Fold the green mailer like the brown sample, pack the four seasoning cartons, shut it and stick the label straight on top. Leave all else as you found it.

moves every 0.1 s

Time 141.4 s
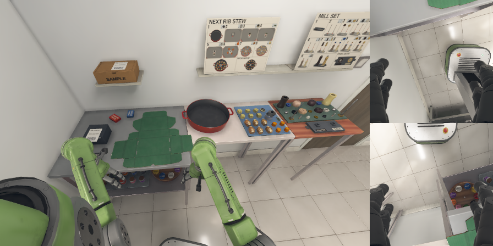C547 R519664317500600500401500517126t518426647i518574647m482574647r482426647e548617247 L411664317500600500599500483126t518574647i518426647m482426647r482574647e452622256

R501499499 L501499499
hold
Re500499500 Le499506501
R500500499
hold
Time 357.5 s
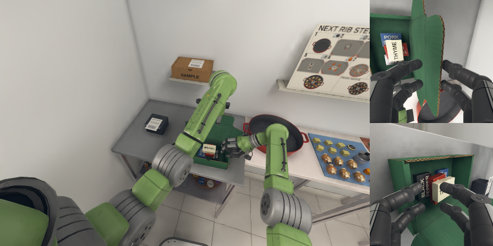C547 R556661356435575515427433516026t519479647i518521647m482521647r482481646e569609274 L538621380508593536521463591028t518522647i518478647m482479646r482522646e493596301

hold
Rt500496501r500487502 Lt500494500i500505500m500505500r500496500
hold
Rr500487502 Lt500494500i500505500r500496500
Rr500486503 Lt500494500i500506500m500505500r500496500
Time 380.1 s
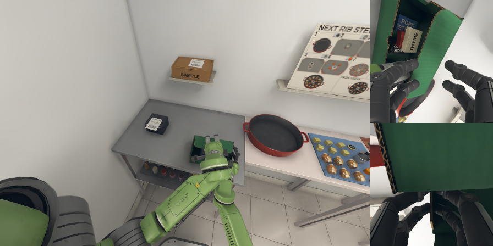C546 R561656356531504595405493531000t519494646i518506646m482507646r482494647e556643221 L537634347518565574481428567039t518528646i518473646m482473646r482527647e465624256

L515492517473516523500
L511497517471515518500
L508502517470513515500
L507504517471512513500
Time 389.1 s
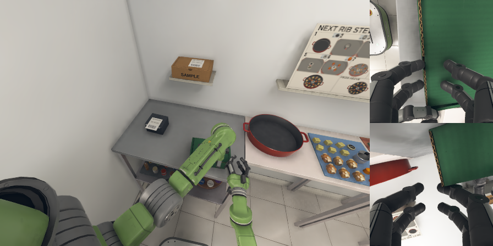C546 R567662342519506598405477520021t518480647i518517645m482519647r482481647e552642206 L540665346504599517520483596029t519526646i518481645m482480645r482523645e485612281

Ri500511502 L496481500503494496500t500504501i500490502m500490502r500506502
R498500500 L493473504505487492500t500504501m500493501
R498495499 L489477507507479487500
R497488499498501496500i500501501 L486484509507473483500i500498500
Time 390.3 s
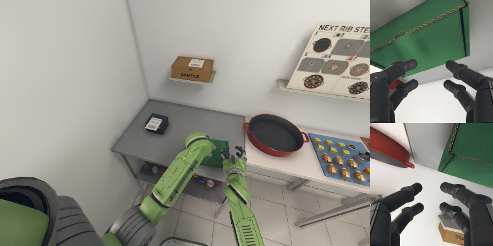C547 R560649348522540589407535507027t518479647i518522647m482521647r482479647e555628215 L526650358521578559414486549043t518529647i518470647m482471646r482529647e466621262

R495491515473482483500 L483495514504467478500
R496492515472480484500 L481497518502468475500
R498493516472479485500 L477500522499470473500
R501495516473479487500 L476501525498472472500
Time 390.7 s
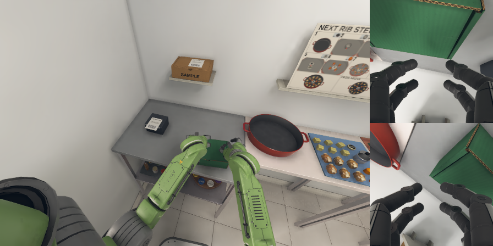C546 R559647354513567573421551466027t518479647i518522647m482521647r482479647e553622234 L518648366516570570402518505043t518529647i518470647m482471646r482529647e464623261

R508497517473478492500 L475501527497472471500
R514499516472478498500e509477565 L474502526497473471500
R520500516472477502500e515474571 L474501525497474472500
R523502515473477504500e520468570 L473501524496475473500e498501504
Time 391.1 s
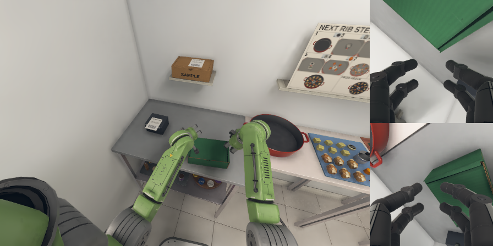C547 R563647360498590544441534427027t518479647i518522647m482521647r482479647e556613259 L508649377517566573422555468043t518529647i518470647m482471646r482529647e463624263

R523501515475479505500 L468502523496477474500
R520501513478482505500 L461504522496480476500
R514500510484486504500 L453506520496483478500
R508499505490491502500 L447505518496486480500
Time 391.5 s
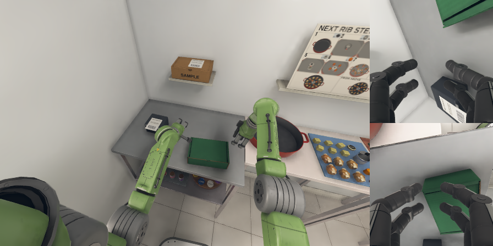C547 R571649365484598512462505407027t518479647i518522647m482521647r482479647e564600282 L492652386518565574458573446043t518529647i518470647m482471646r482529647e460624265

R503499501 L443505514496488484500
R500498499 L443506512497491487500
L443507508499495491500
R499499499500500500500 L443507506501498495500
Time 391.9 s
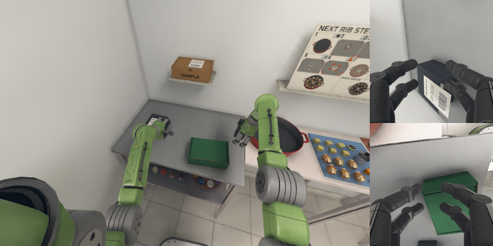C547 R572649365483598507466501406027t518479647i518522647m482521647r482479647e566597286 L469654391521564574481577439043t518529647i518470647m482471646r482529647e456625268

L446508503
L452506502502501500500
L465505500
L478502500
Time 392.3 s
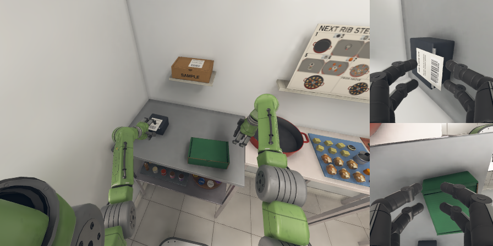C547 R572649366483598507466501406027t518479647i518522647m482521647r482479647e566597286 L450657392523562575482579441043t518529647i518470647m482471646r482529647e451625270

L490501499
hold
hold
hold
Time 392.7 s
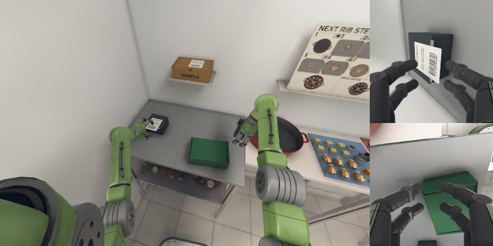C547 R572649366483598507466501406027t518479647i518522647m482521647r482479647e566597286 L447658393523562575482578441043t518529647i518470647m482471646r482529647e451626270

hold
hold
R501499498 L501499500
hold
hold
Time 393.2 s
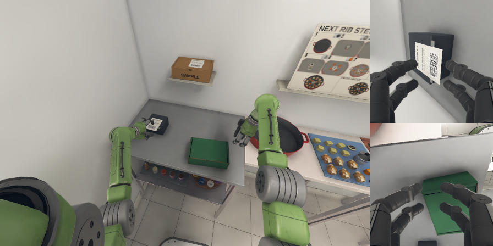C547 R572649365483598507466501406027t518479647i518522647m482521647r482479647e566597286 L447657393523562575482578441043t518529647i518470647m482471646r482529647e451625271

hold
Rt500497500i500502500m500503500r500497500 L500502499503500499500t500496500i500503500m500503500r500496500
Rt500492500i500508500m500509500r500491500 L500506499506500498500t500495500i500505500m500505500r500494500
Rt500486500i500514500m500514500r500486500 L500512499510500496500t500495500
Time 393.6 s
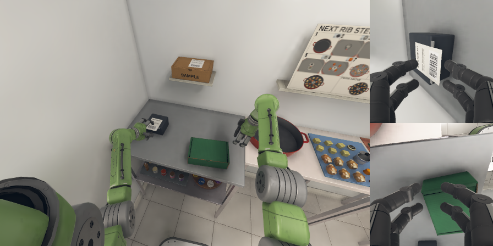C547 R572649365483598507466501406032t518476647i518524647m482524647r482476647e566597286 L447659393524559577483581444038t518526647i518473646m482473646r482526647e451627269

Rt500483500i500517500m500517500r500483500 L500516500514500495500t500495500i500505500m500505500r500495500
L500517501516500495500t500499500i500502500m500502500r500499500
L500514503517500495500t500495499i500507499m500507499r500492498
L502509507517500495500t500499500i500502500m500502500r500499500
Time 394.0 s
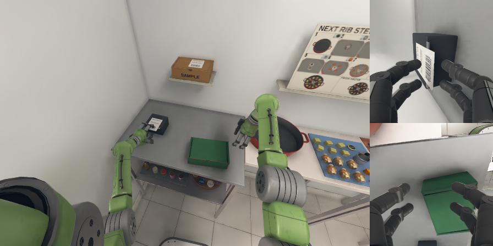C547 R572649365483598507466501406064t518459647i518539647m482539647r482461647e566597286 L448664394527540588488592462029t518522647i518477646m482477646r482522647e451633265

L503506509516500495500t500497499i500504499m500504499r500495499
L503503507512500496500t500501501i500500501m500499501r500502501
L502502504508500498500t500501500
L501500502505500499500
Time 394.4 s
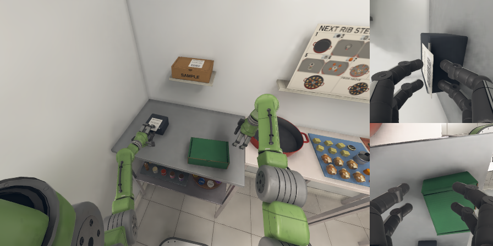C547 R572649365483598507466501406065t518459647i518540647m482540647r482460647e566597286 L449666398529523593494597478026t518521647i518479647m482479647r482520647e451638266

Lr500501500
hold
hold
Lt500498501i500504500m500504500r500497500
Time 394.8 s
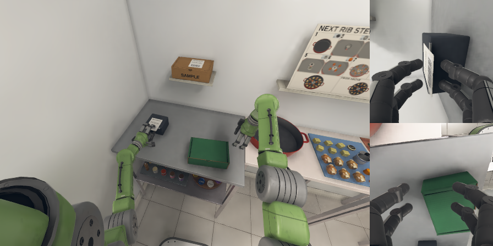C547 R572649365483598507466501406065t518459647i518540647m482540647r482460647e566597286 L449666398529521594494598480026t518521646i518479647m482478647r482521647e451638266

Lt500496501i500506500m500506500r500495500
Lt500495500i500506500r500495500
Lt500494500i500506500m500506500r500495500
Lt500494500i500506500m500506500r500495500
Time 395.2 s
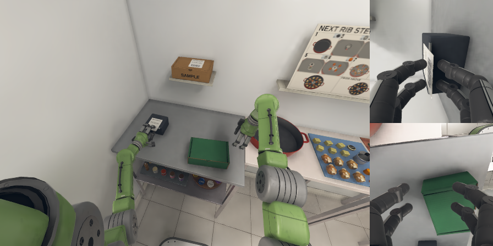C547 R572649365483598507466501406065t518459647i518540647m482540647r482460647e566597286 L449666398529521593494598480013t518515647i518486647m482485647r482515647e451638266

Lt500494500i500506500m500506500r500495500
Lt500494500i500506500m500506500r500495500
Lt500494500i500506500m500506500r500494500
Lt500494500i500506500m500506500r500494500
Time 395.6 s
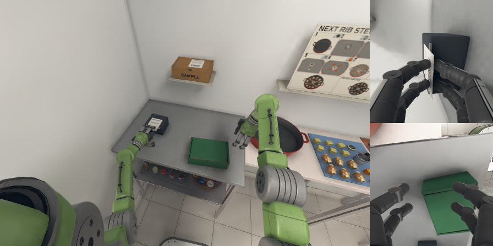C547 R572649365483598507466501406065t518459647i518540647m482540647r482460647e566597286 L449666398529521594494598480000t518508647i518492648m482491647r482509647e451638266

Lt500495500i500501499m500505499r500494500
Lt500497498i500506497m500505497r500496498
Lt500493496i500513494m500511494r500491495
Lt500490494i500519491m500517491r500486492
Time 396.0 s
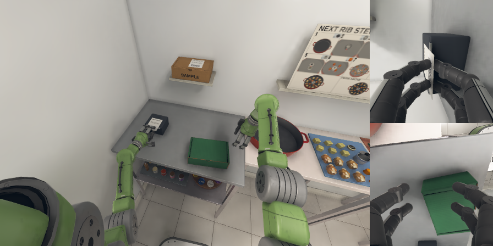C547 R572649365483598507466501406065t518459647i518540647m482540647r482460647e566597286 L449666398529521594494598480000t518506647i518493647m482493647r482506646e451638266

Lt500489494m500517491
hold
Lm500516492
hold
L500498497
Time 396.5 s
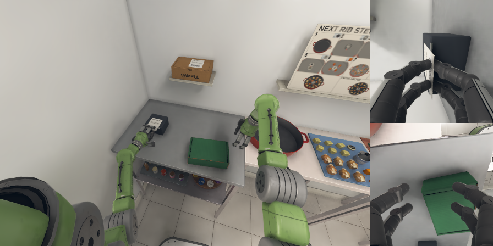C547 R572649365483598507466501406065t518459647i518540647m482540647r482460647e566597286 L449666398529520594494598481000t518505646i518494647m482494646r482505646e451638267

L500496497
L500492497499500501500
L500486496498500501500
L502479497495500502500
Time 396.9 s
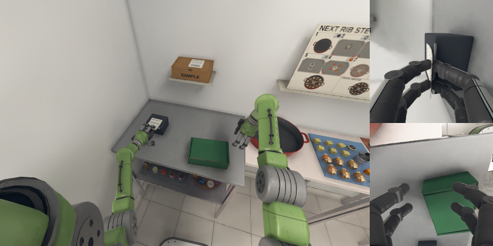C547 R572649365483598507466501406065t518459647i518540647m482540647r482460647e566597285 L449663398529522593493597479000t518505646i518494647m482494646r482505645e451637265

L505475499492500502500
L515476500490500503500
L525480500489499503500
L537485498490499503500
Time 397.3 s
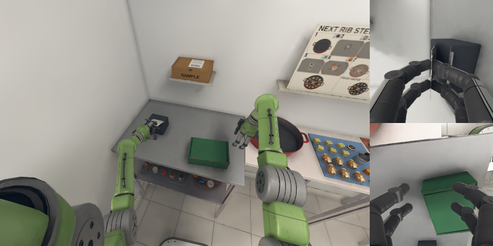C547 R572649366483598507466501406065t518459647i518540647m482540647r482460647e566597286 L454655398527535590490594466000t518505646i518494647m482494646r482505645e453632266

L545489496492499503500
L549491494493499503500
L550491494493499502500
L549492493493499501500
